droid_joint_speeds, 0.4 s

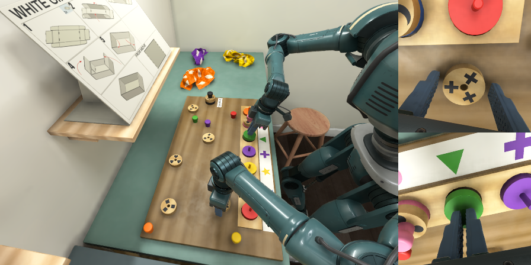R joints 68 33 -90 119 -129 86 -93, 397 -82 62, 28 1 -96, 0 100 1, 6. L joints 73 44 -91 91 -103 78 -146, 487 224 38, 1 0 -100, 26 97 0, 64. Torso joints 427. Base. Camera 482 496 658, 15 -67 -73, -99 -16 -6

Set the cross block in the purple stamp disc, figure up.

[-0.03, 0.00, -0.03, -0.03, -0.04, -0.03, 0.00, 1.00, -0.02, 0.00, 0.00, -0.01, 0.00, -0.02, -0.01, 0.80, 0.000, 0.000, 0.000, 0.000]
